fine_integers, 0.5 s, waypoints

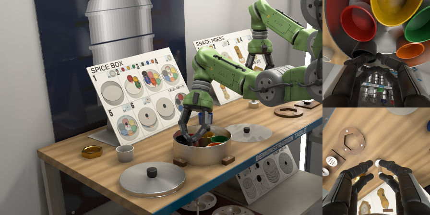R 593 -285 146, 0 0 -100, 68 73 0, 13, tips 18 -14 146, 18 14 147, -18 14 146, -18 -14 146. L 491 230 69, -17 50 -85, -90 -43 -7, 0, tips 18 5 145, 18 -7 146, -18 -4 145, -18 6 145. Base. Camera -314 1084 562, 70 -64 -31, -69 -72 -6
59313,-28505,14573,-11448,-29248,-5,1250,1842,-1432,14636,1842,1418,14663,-1842,1431,14644,-1842,-1432,14643,49087,23006,6934,-23167,14267,6068,0,1827,520,14534,1842,-729,14554,-1842,-386,14533,-1842,573,14504,0,0,0

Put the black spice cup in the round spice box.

59301,-28512,14569,-11445,-29250,-16,1268,1842,-1438,14647,1842,1425,14658,-1842,1412,14647,-1842,-1413,14647,49012,22916,4766,-23160,14293,6002,0,1827,670,14550,1842,-834,14559,-1842,-493,14539,-1842,701,14519,-12,2,0
